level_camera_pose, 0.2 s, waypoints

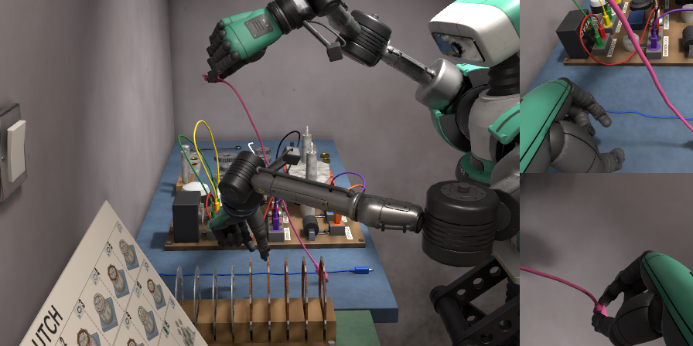R -77 217 1286, -60 65 47, -62 -1 -79, 1, tips 15 35 124, 16 58 125, 6 45 64, -10 42 57, -22 42 52. L -13 514 1223, 32 93 19, 53 0 -85, 17, tips 15 -25 124, 15 -69 125, 6 -44 74, -10 -40 66, -22 -39 60. Base. Camera 591, 0 29 96, 100 2 0
R481554572440565547438499421001t500500500i500500500m500500500r500500500l500500500 L497628556532593519553500415017t500500500i500500500m500500500r500500500l500500500 B500500500

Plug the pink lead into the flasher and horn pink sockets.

R487549573440565547438499421000t501505499i501495499m500499501r500500501l501499501 L496630556532593519552500415017m500501500
